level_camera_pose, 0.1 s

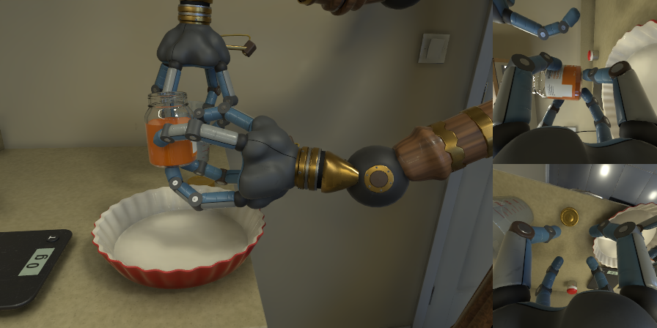R -102 169 676, -5 100 -1, -42 -3 -91, 80, tips 0 -49 179, 50 0 179, 0 51 178, -50 0 178. L -98 175 502, -96 0 27, 19 71 68, 64, tips 0 32 175, 52 7 177, -5 -52 177, -28 1 174. Camera 1229, 1 35 94, 100 -2 0
R474542419495600499458497409080t500500500i500500500m500500500r500500500 L476544376404500527519571568064t500500500i500500500m500500500r500500500

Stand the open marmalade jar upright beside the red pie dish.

R474531412494600499454496411075t500503500i495500500m500496499r504500499 L476544376404500527519570568049t501500500i488491497m508514496r503495499
